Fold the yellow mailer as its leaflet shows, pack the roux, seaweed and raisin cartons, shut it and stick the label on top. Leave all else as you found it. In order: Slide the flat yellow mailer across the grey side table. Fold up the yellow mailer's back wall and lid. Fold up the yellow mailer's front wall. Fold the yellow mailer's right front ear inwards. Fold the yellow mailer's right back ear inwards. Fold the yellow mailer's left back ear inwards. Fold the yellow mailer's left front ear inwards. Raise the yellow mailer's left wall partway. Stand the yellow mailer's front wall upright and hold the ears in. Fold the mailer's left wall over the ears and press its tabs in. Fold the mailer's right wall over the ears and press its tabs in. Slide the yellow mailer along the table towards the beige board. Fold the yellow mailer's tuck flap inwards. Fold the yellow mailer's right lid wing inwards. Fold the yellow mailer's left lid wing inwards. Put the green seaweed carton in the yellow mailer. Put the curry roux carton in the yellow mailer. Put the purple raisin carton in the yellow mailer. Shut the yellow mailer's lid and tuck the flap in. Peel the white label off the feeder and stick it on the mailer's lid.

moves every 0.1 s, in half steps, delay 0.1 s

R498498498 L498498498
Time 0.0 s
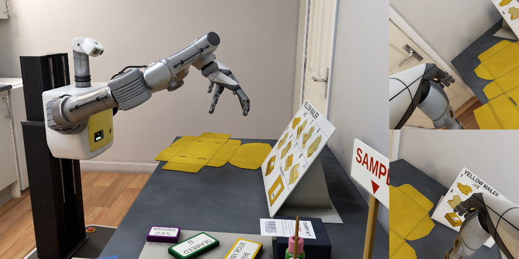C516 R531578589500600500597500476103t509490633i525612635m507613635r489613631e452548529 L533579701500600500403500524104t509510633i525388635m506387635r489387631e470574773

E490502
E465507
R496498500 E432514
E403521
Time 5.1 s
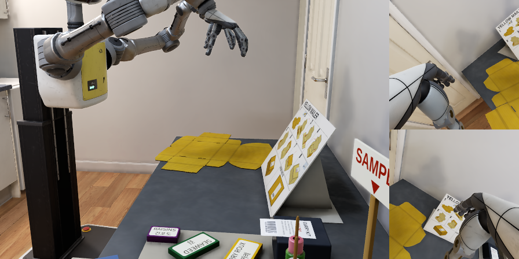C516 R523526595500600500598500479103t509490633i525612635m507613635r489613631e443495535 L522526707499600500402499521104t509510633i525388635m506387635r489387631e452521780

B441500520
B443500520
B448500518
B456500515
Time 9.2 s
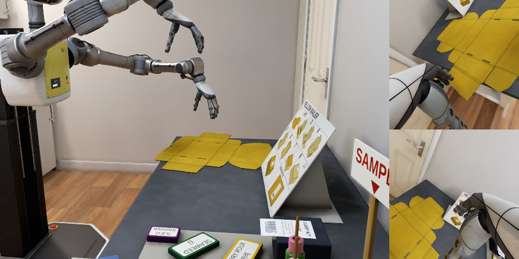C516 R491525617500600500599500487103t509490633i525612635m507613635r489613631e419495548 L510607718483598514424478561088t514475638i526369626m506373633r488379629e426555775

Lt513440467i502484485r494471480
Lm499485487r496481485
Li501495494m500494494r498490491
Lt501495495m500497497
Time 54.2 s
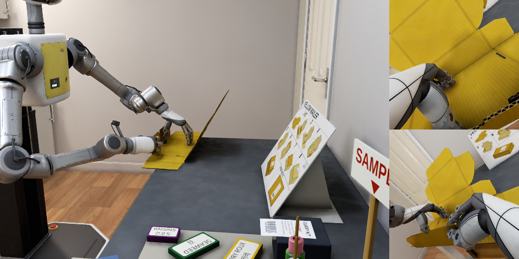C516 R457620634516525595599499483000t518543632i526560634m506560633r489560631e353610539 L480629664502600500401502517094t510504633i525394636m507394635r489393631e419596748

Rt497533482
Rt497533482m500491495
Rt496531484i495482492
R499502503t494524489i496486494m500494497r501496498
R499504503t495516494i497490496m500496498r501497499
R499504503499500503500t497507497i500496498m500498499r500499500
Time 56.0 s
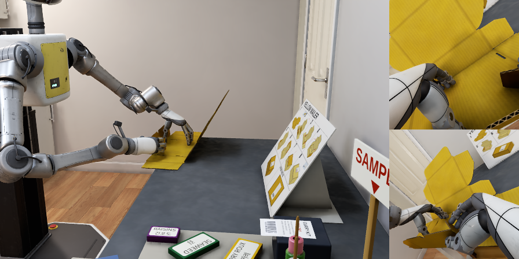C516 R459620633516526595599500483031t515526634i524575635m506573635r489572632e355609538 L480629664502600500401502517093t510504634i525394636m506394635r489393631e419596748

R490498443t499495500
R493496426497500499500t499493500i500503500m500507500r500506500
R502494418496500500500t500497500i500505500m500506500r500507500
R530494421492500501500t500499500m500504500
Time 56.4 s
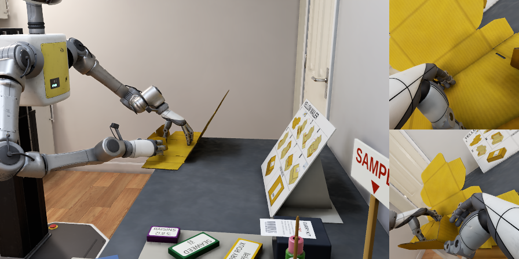C516 R458620620516527595599500483043t513519634i525578635m506579635r489578632e351600528 L480629664502600500401502517093t510504634i525394636m506394635r489393631e419596748

R559496431487500501500t500502500m500501500
R582496443484498503500
R593494449480500505500
R597496453482500504500 Lt500499500m501505501
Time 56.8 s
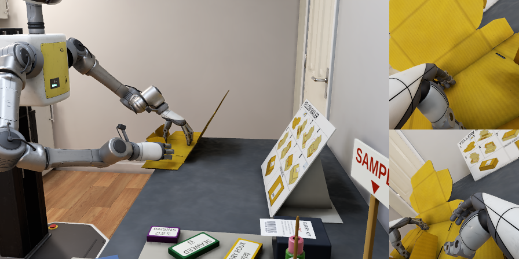C516 R469620607515534593599500484045t514520634i525581635m506582635r488582632e362590521 L480629664502600500401502517093t510504634i525394636m506394635r489393631e419596748

R599502457486500502500
R600508463489502500500
R598514473
R583516495496502500500
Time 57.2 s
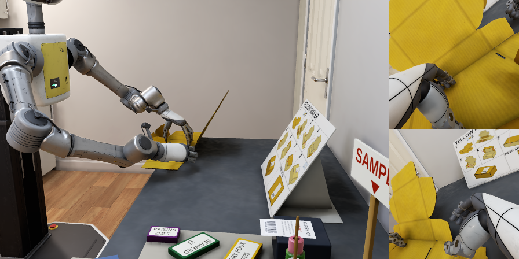C516 R494621596514544589599500484045t514520634i525581635m506582635r488582632e387574523 L480629664502600500401502517094t510504634i525394636m506394635r489393631e419596748

R565512517
R541508543
R522502563 Lt500499501m500504502
R510500550
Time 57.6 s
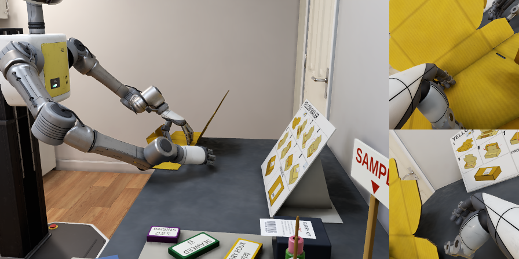C516 R506624601515545588599500484045t514520634i525581635m506582635r488582632e397576531 L480629664502600500401502517094t510504634i525394636m507394635r489393631e419596748

hold
R498500505500500500500
hold
R496498502 Lm501503501
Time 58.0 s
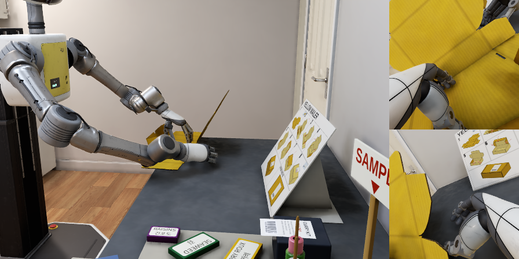C516 R507624606515545588599500483045t514520634i525581635m506582635r488582632e398577532 L480629664502600500401502517093t510503634i525394636m506394636r489393631e419596748

R483492506500502500500 Lt500500499
R463484510500504500500
R451482513500504500500 Lm501503500
R449486514502502499500
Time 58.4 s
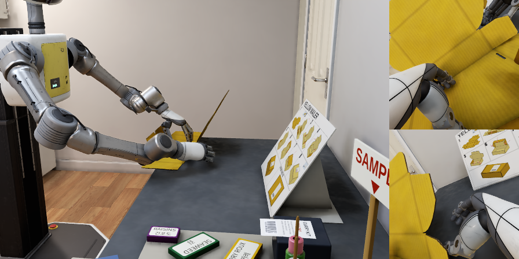C516 R504623607516545588598500482044t514521634i525581635m506582635r488582632e394579530 L480629664502600500401502517093t510504634i525394636m506394636r489393631e418596748

R454492521504502498500
R458496528506500499500t500499500
R468496536510500498500 Lm500502501
R478496543513500499500
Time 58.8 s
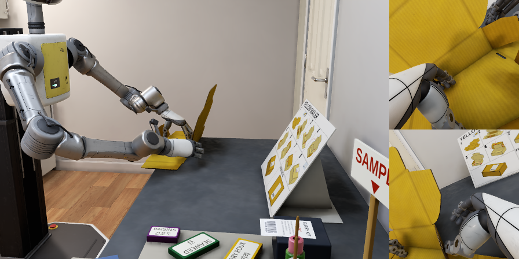C516 R493620612518543589598500480043t514522634i525581635m506582635r488582632e383588530 L480629664502600500401502517094t510504633i525394636m507395635r489393631e419596749

R491498548514500498500t500497500
R503498549516500497500t500499500i500499500m500499500r500499500
R510498546514500498500 Lt500499501
R509502540512500497500 Lm500502502
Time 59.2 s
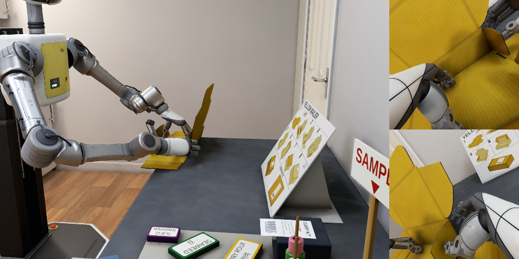C516 R492619622519532593598500480044t514520634i525581635m506581635r488582632e383596537 L480629664502600500401502517094t510504633i525394636m507394635r489393631e419596748

R507500530507500497500t501503500i500497500m500497500r500497500
R505502522504500500500t501513498i500493499m500496499r500494500
R504500518504500500500t501516498i500492499m500496499 Lt500499500m500501501
R503502516t500512498i500492499m500497499
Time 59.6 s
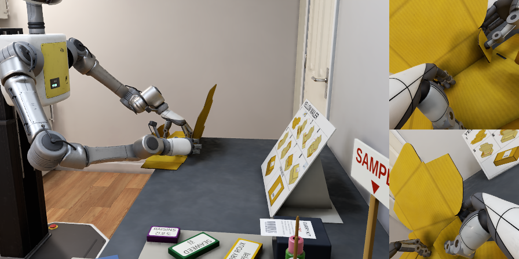C516 R494620627518527594598500481035t515526633i525578635m506578635r489577632e384600542 L480629664502600500401502517093t510504634i525394636m506395636r489393631e419596748

R502502514t499507499i499492499m500496500r500496500 Lm500500501
R501500513t499506499i499491499m500495500r500495500
R501500511t499507498i499491498m500495499r500495500
R499502507t499508498i500492498m500495499r500496500
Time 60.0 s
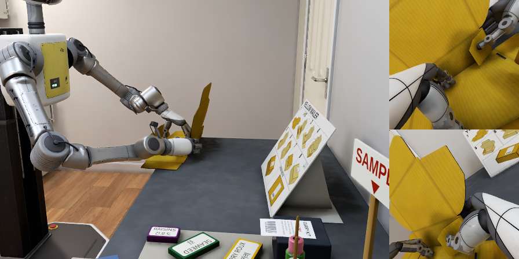C516 R494620630519526595598500481020t516535632i524570634m506573634r489572632e384601545 L480629664502600500401502517094t510504634i525394636m506395635r489393631e419596748

Rt498509498i500492498m500495499r500496500
R498502501t498508498 Lt500499500m500500501
R497502499t497508498i499493499m500496500r500497500 Lm500499501
Rt497507498i499493499m500497500r500497500
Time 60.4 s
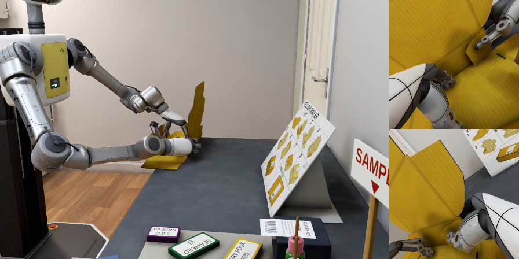C516 R494621631519526595598500481007t517542631i524565633m506567633r489568632e384602545 L480629664502600500401502517093t510504634i525394636m506394635r489393631e418596748

R497502499t496506498i499493498m500497500r500497500
R497502499t497509497i499490497m500497499
R497502499t496510496m500497499 Lt500499500
Rt497513495i499488496m500495499r500498500
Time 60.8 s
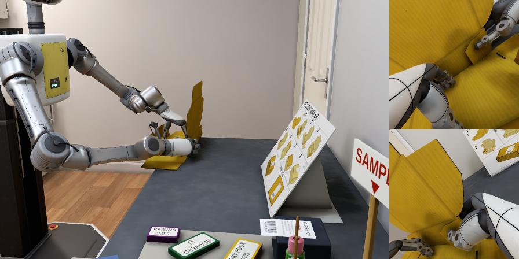C516 R494621631519526595598500481004t518543631i524564634m506564633r489564632e384602545 L480629664502600500401502517093t510504634i525394636m507394635r489393631e418596748

Rt497515495i499487496r500497500
Rt496516494i498486495m500495499
Rt496518493i498486495m500494498r500498500 Lm500499500
Rt497520491i497484493m499493497r500497499
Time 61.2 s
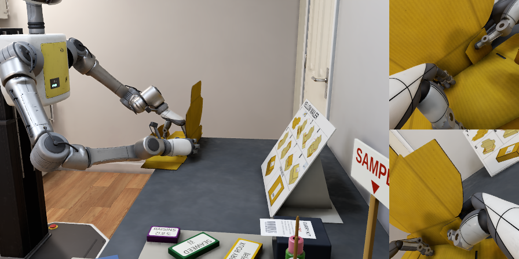C516 R494621630519526595598500481003t518544632i525563634m507563634r489562632e384602545 L480629664502600500401502517094t510504634i525394636m506394635r489393631e418596748

Rt496521491i498483493m499492497
Rt496522490r500494498 Lm500499501
Rt496523490i498482493m500492497
Rt496525489m500491496
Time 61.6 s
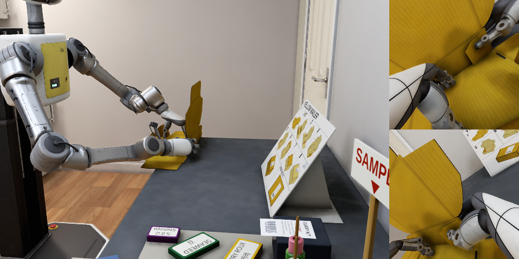C516 R494621630519526595598500481002t518543632i526562634m506562634r489561632e384602545 L480629664502600500401502517094t510504634i525394636m507394635r489393631e419596748

R498502501t496526488i496482493 Lm500498501
Rt496528487i495482492r500495498
R500502500t497524489i496484493
R500502500500500500500t498510496i500493497m500497498r500498499
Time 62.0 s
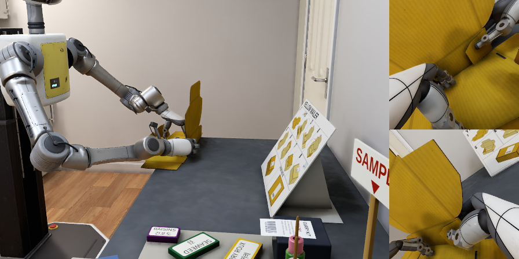C516 R494621630519526595598500481002t518543632i524562635m507561634r488560632e384602545 L480629664502600500401502517094t510504634i525394636m506394635r489393631e419596748

Rt500499500i502500500m500499500r500501500
R496502502i501500500m500501500
R495500502
hold
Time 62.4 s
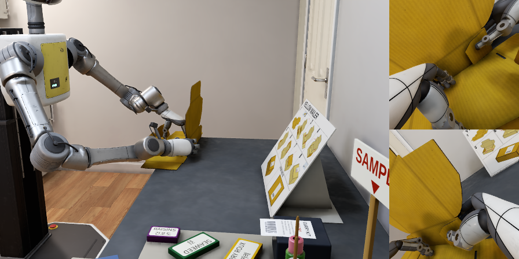C516 R494621630519526595598500481006t517541632i526563635m507563634r488562632e383602545 L480629664502600500401502517094t510504634i525394636m506394635r489393631e419596748

R495500502t500499500i500500499m500500499r500501500
R495498502t499496500i501504500m500504500r500505500 Lm500498502
R492498501i500503500m500503500r500504499
R494498501t499493501i500506500m500506501r501507499
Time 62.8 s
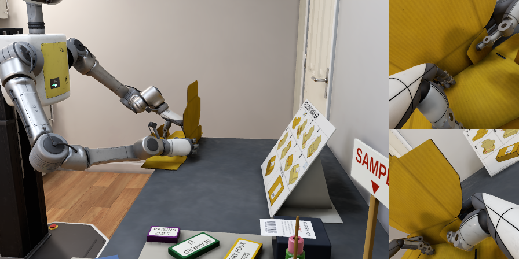C516 R493621630519526595598500481011t517539633i527566635m507566634r488565632e383602545 L480629664502600500401502517093t510504634i525394636m506394635r489393631e419596748

R494498501t499493501i499504500
R492498497t498489501i498507499m499507500r500507500 Lm500497501
R492498488498500501500i498504500m499504500r500502500
R490496467492500501500t498490501i498506500m500505500r500504500 Lm500497500
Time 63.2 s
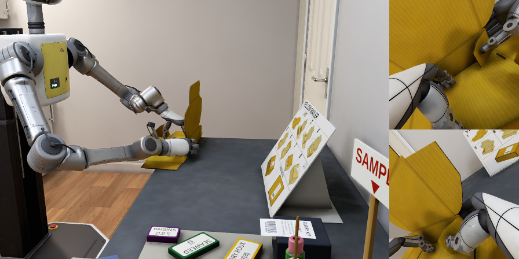C516 R491621629519527594598500480031t515527634i525575635m506574635r489573631e381602543 L480629664502600500401502517093t510504634i525394636m506394636r489393631e418596748

R488494444486500502500t499497500i498505500r500503500
R484488430479500503500t500497500i499507500m500505500r500506500e503432428 Lt500500501
R481484429474500505500t500501500i501501500m500502500r500504500e505416423 L498508501
R477480449474500505500t499497500i501502500m500504500r500506500 L497472503
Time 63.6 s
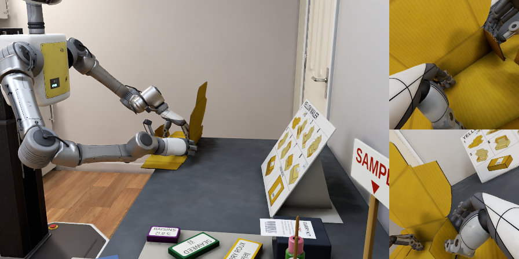C516 R488619615519541589598499480041t514523634i524581635m506579635r489578631e380589529 L480629664502600500401502517093t510504634i525394636m506394635r489393631e419596748

R472476473476498506500t500498500i501499500m500502500r500503500 L497428508500502504500t500501499i500499499m500498500r500501500
R468470493478498505500t499495500i500503500m500505500r500505500 L500406515496504502500t500499500i500501500m500501500
R466466502480500505500t500499500i500500501m500501500r500501500 L504412523492504501500t500485502i499508502m500506500r500503500
R467466509482500504500t499496500i500504500m500504500r500504500 L508434538482504504500t500500499i500502500m500501500e499470547
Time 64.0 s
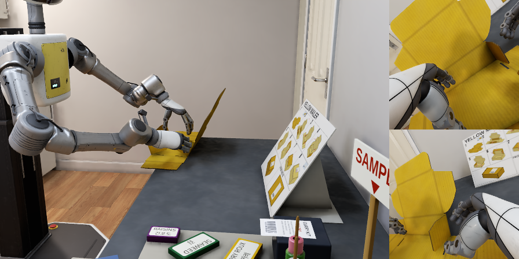C516 R482614611517556581598500480046t513519634i525582635m506582635r489583631e380577520 L480613667500600497402501519090t510501635i525396636m506394636r489394631e422590751

R467468509482498504500t500499500i500501500m500501500r500501500 L516458554472502506500t500500499i500502499m500503499r500503500
R467470510482498504500t499496500i500504500m500504500r500504500 L523476564467500509500t499504498m500504499r500503500
R467470510482498504500t500499500i500501500m500501500r500501500 L524486568464500508500t500498500i500503500m500505500r500504500
R472472515477498504500t499496500i500504500m500504500r500504500 L525490570464500508500t501496500i500504500m500505500r500504500
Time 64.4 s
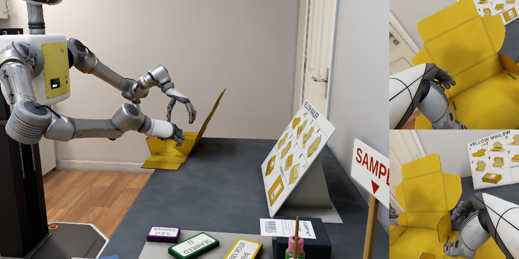C516 R475608613515566573598500480052t513517634i525585635m506585635r489586631e382567516 L485607678494596474402500520085t510500634i525398635m506399635r489398631e415587766

R481476522474500505500t500499500i500501500m500501500r500501500 L524490568463500506500t500493501i500505501r500505500
R490484531470500507500t499496500i500504500m500504500r500504500e561452518 L535496563463500506500t501480500i500511500m500506500r500505500
R498490538466498507500t500499500i500501500m500501500r500501500e577452533 L545504556464498508500t500500499i500501500m500502501r500502500
R504494542462498508500t499496500i500504500m500504500r500504500 L559512548462498508500t500502499i500502499m500504500r500504500
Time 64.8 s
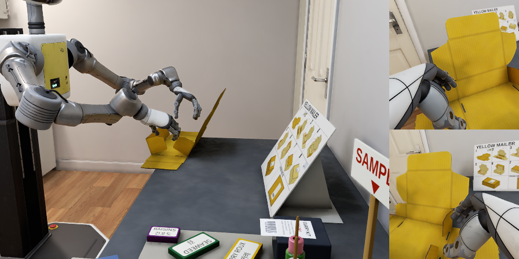C516 R472605618512581557598500480058t513514634i525588635m506588635r489589631e394557519 L492605691489585449402500520064t512486635i525408636m506404635r489404631e406586776

R506494543462500508500t500499500i500501500m500501500r500501500 L571520540461498507500t499504499i500502499m500505500r500505500
R506494543461500507500t499496500i500504500m500504500r500504500 L577524535463498506500t501496500i500504500r500506500
R505494544461498507500t500499500i500501500m500501500r500501500 L578524532463500506500i500505500m500505500r500505500
R505494544462498508500t499496500i500504500m500504500r500504500e584458583 L578526531466500507500t501495500i500506500m500505500r500505500
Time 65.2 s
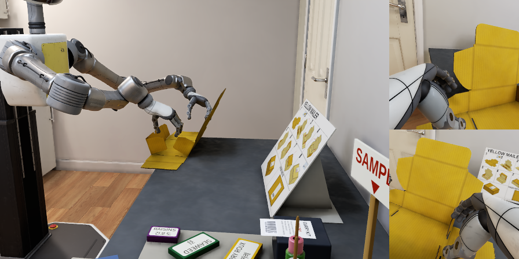C516 R474605627507595532598499480064t512511634i525591635m506591635r489592631e411550533 L509610698485566427402500520063t512489634i525410635m506409635r489410631e409586772

R507496545462500508500t500499500i500501500m500501500r500501500 L576528527466498507500t501495500i500505500m500505500r500505500
R506502548464500508500t499496500i500504500m500504500r500504500 L565538517471498504500i500505500m500505500r500505500
R507512549468500506500t499493500i500506500m500506500r500506500 L547548503477498504500t501496500i500505500m500505500r500505500
R506534548477500504500t498490500i500509500m500509500r500509500 L526550479488500503500t501496500m500505500
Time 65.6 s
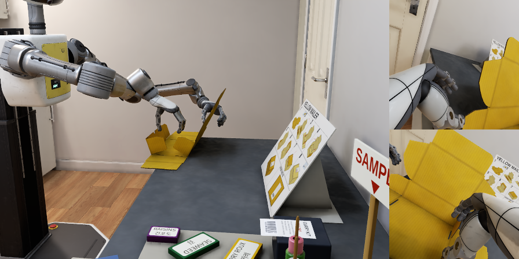C516 R475607636501600506598500480072t511507634i525595636m507595635r489596631e426544552 L524617702483547413402500520052t513484634i525416635m506415635r489416631e420588759

R505558546487500501500t498489500i500511500m500511500r500511500 L507546457496500502500t501496500
R503582531t499492499e511552552 L492528440t500493500i500504500
R501596517e498560534 L485510432t501484498i499510499m500505499
R499580507e493550519 L487500451t500500501i500499500m501500500
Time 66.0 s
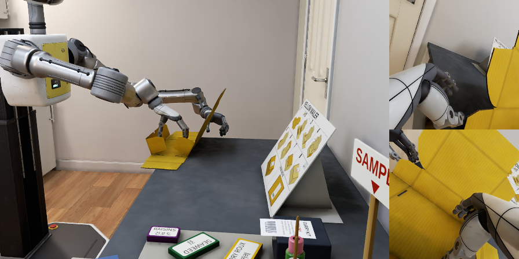C516 R477623643500600499598500480094t510496634i525606636m507606635r489607631e429553563 L524624691482545413402500520038t514476634i524422635m506420635r489418631e421592752

R498554501 L493498479t499504500m500499500
R497526499 Li501494501
hold
R497510497
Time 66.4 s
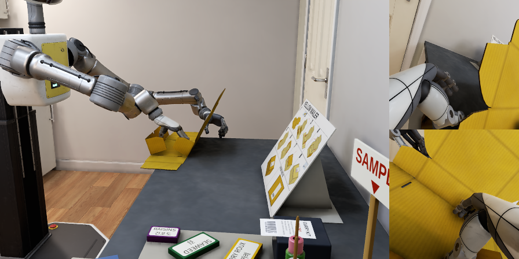C516 R477629644502600499598498480094t510496633i525606636m506607634r489607631e429558565 L523624688482545413402500520044t514479634i525418636m506419635r489418631e421592751

Lt500501500
hold
Rt500501501m501500502
L498498496
L500498496
hold
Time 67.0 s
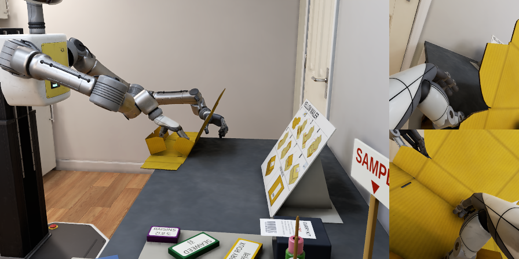C516 R477629644502600499598498480094t510496634i525606636m506606635r489607631e429558565 L523624688482545413402500520045t514480634i525418636m506419635r489418631e421592751

hold
hold
Rm501501501 L479490503
Rt500501500 L459480506500498500500
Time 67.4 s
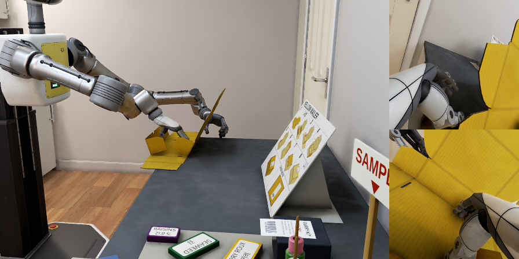C516 R477629644502600499598498480094t510496634i525606636m506606635r489607631e429558565 L523624688482545413402500520045t514480634i525418636m506419635r489418631e421592751

L448480506
L447484504497500499500
Rm501501501 L448492497496500500500t500501501
L453496488492500501500
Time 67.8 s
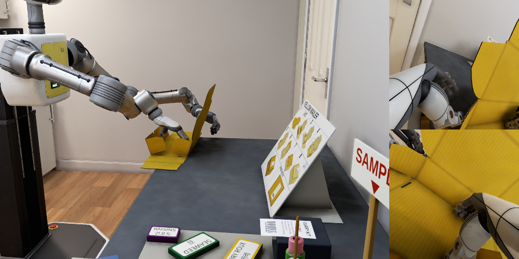C516 R477629644502600499598498480094t510496634i525606636m506606635r489607631e429558565 L511620689484544412402501519044t514479634i525418636m506419635r489418631e409597761

Rt500501500 L459498477490502502500
L465496466488502503500
L476496456484500503500
L485496452484500503500i500501500m500501500r500501500
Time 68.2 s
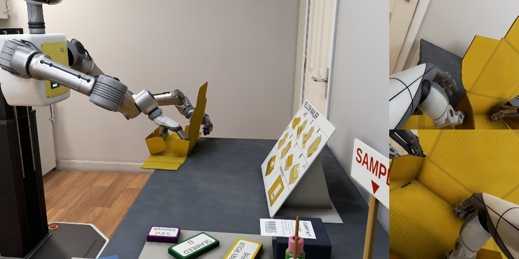C516 R477629644502600499598498480094t510496634i525606636m506606635r489607631e429558565 L503620682483536408402500519044t514479635i525418636m506419635r489418631e403602760

L493498455486500504500
L495500460488500503500t500498500i500503500
Rt500502500 L497500469492500501500t500497499r500503500
Rm501502501 L496500477496500500500t501486497i499508498m500503499r500507500
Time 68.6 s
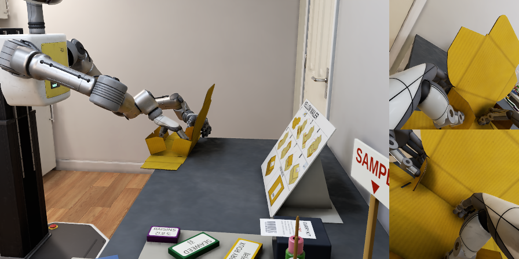C516 R477629644502600499598498480094t510496634i525606636m506606635r489607631e429558565 L502619674482527406402500519042t514478634i525420636m506420635r489419631e403605755

L496502482t501489498i499506499
L496502482t500493499m500502500
L495500485498500501500t499497499i500505499m500502500r500502500
L497500488t499497500i500506499m500502500r500502500
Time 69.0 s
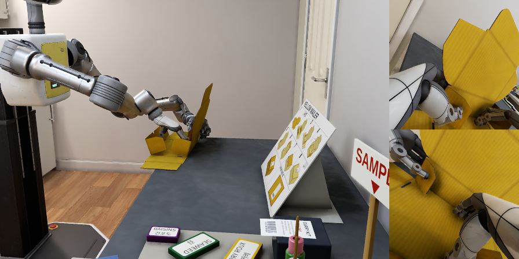C516 R477629644502600499598498480094t510496633i525606636m506606635r489607631e429558565 L502620671482526405402500519030t515469633i524425635m506422635r489425631e403606753

L499502492t498495500i500506499m500503500r500502500
L498502495t498494499i500505499m500503500r500502500
Lt498493498i500506499m500504499r500503500
Lt498492498i500507499m500504500r500503500
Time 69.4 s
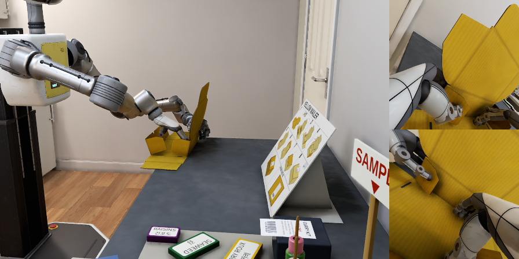C516 R477629644502600499598498480094t510496633i525606636m506606635r489607631e429558565 L501620670482526405402500519021t516465632i525429634m506426634r489428631e403607753

L497500499t498492498i499508498m500504499r500503500
L497502499t497493498i499507498
L498502501t497492498i499508498m500503499r500503500
Lt496493498m500503500
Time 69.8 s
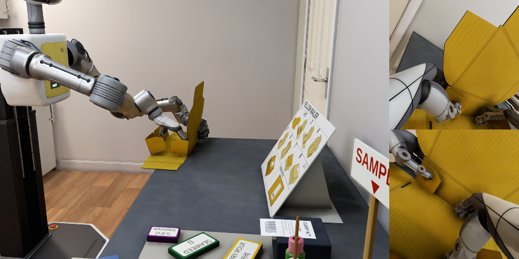C516 R477629644502600499598498480094t510496633i525606636m506606635r489607631e429558565 L501621670482526405402500519011t517459631i524434633m506430633r489431631e403607753

L498500501t496493498i499507499m500503500
Lt496494498i499507498m500503500r500502500
L498500501t495494498i499508498m500503500r500502500
Rt500503501 Lt495491496i499510497m500503499
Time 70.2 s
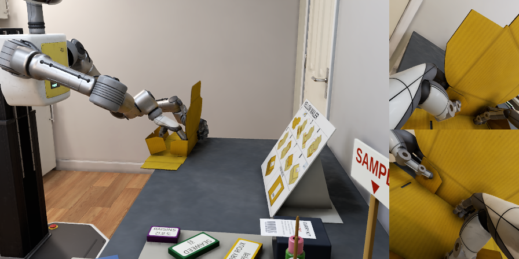C516 R477629644502600499598498480094t510496633i525606636m506606635r489607631e429558565 L501621670482526405402500519006t518457631i524436634m506434633r489434631e403607753

Lt495489496
Lt495487495i499511496m500503499r500502500
Lt495486495i499512496m500504500
Lt495485494i499513495m500504499r500502500
Lt495484493i498514495m500505498r500502500
Lt495482493i498515495m500506498
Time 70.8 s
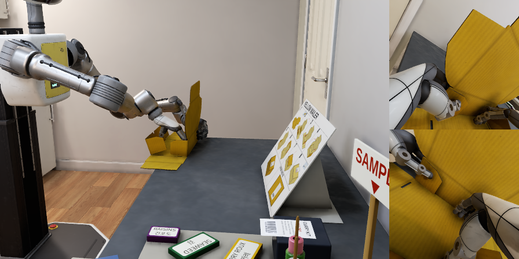C516 R477629644502600499598498480094t510496634i525606636m506606635r489607631e429558565 L501621670482526405402500519003t518456631i525437634m506437633r489437631e402607753

Lt495481492i497515494m500506498r500502500
Rt500502500 Lt495479491i497516494
Lt495477490i497517493m500507497r500505498
Lt495477490i498518493
L501500497t494476488i498517493m499508496r500505498
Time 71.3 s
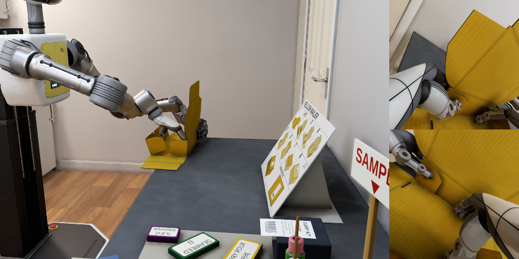C516 R477629644502600499598498480094t510496634i525606636m506606635r489607631e429558565 L501621670482526405402500519002t518456632i525438635m507438633r489438631e402607753

Lt493479491i498514495m499507497r500504499
L499500498t494487495i498508497m500504498r500502499
L497500499t498496499i499503499m501501500r500501500
L495498498t500500499i500501500m501500500r500499500
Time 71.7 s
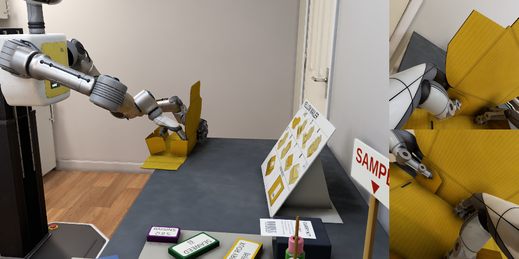C516 R477629644502600499598498480094t510496634i525606636m506606635r489607631e429558565 L501621670482526405402500519004t517457632i525437635m507437634r489438631e403607753

L493498499t500500499i501500500m500499500
L493498499t500499500i500501500m500501500
Rt500502501 L493498499t500499500i500500499m500500499
L494498501t500501500i500498499m500498499r500499499
